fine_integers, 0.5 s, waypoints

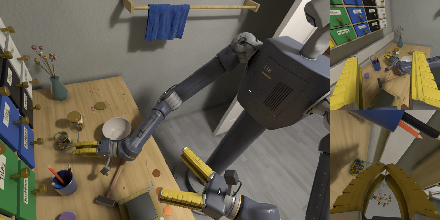R 875 -230 110, 91 -41 -3, 14 22 97, 0. L 635 106 370, 54 -84 -7, -84 -53 -4, 110. Camera 805 235 824, -42 -54 -73, -87 48 15
87475,-23043,10976,12609,10625,6822,27,63507,10614,37019,16689,-9604,15911,11010

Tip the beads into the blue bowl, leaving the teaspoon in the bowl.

79147,-22713,10811,14881,7792,5503,28,63501,10620,37020,16696,-9601,15913,11015
